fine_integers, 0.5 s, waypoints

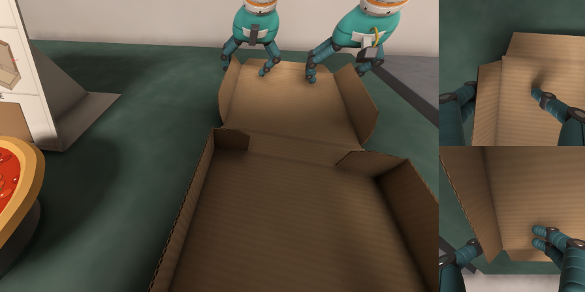R 560 -277 40, 33 -15 -93, 25 97 -7, 65, tips 0 -42 141, 12 40 142, -12 40 142. L 605 -75 35, 36 -3 -93, -19 -98 -5, 64, tips 0 40 140, 12 -41 143, -12 -41 142. Base. Head 0 50. Camera 185 0 218, 64 0 -77, 0 -100 0
56014,-27716,4025,3351,27676,-1618,6455,0,-4156,14064,1152,3993,14203,-1152,4024,14154,60536,-7530,3541,-30641,3125,-5710,6356,0,3966,14031,1151,-4139,14277,-1152,-4061,14180,0,0,0,-3,8713

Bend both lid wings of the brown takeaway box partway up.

55453,-28582,4520,2731,27483,1483,6120,0,-3692,13981,1151,4081,14157,-1151,4044,14159,60359,-6423,3956,-32652,4062,-5837,6089,0,4150,14111,1151,-3328,14022,-1151,-3928,14165,-39,-14,-1,1,8712
